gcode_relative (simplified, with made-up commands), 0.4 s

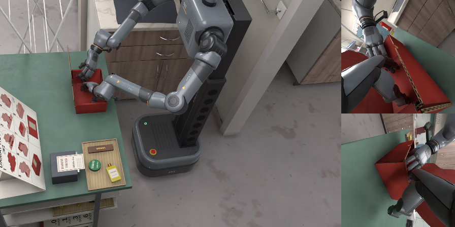R 607 -74 41, 67 -2 -74, 4 100 1, 70, tips 17 5 123, 28 95 125, 6 89 125, -16 89 121. L 586 82 20, 35 -4 -94, 0 100 -4, 81, tips 17 2 123, 28 -95 124, 6 -95 125, -17 -94 121. Base. Camera 783 1263 1580, -31 -52 -79, -95 25 20

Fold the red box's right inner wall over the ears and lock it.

T1 G91 G1 X-0.1 Y2.9 Z-2.6 A-0.4 B0.2 C-0.4 S62.5
T1 M100 (thumb) 0.1 7.1 0.0
T1 M100 (middle) 0.0 0.3 0.0
T1 M100 (ring) 0.6 -6.9 0.0
T2 G91 G1 X0.0 Y0.0 Z0.0 A0.0 B0.0 C0.0 S65.7
T2 M100 (index) 0.0 1.3 1.2
